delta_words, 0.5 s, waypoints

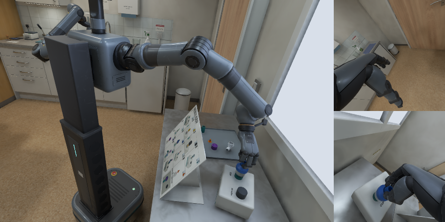R 386 549 550, 0 100 -1, -5 -1 -100, 14, tips 16 30 123, 25 59 124, 6 61 125, -13 40 63. L -536 263 1433, 0 100 0, -59 0 -81, 96, tips 17 13 122, 29 -106 123, 6 -107 125, -18 -107 121. Base. Camera 1526, 4 50 86, 100 -8 0

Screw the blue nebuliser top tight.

R near 1 cw 37 tipright 1 close 14t501511497i500495499m500494497r500501495 L right 0 B500500500
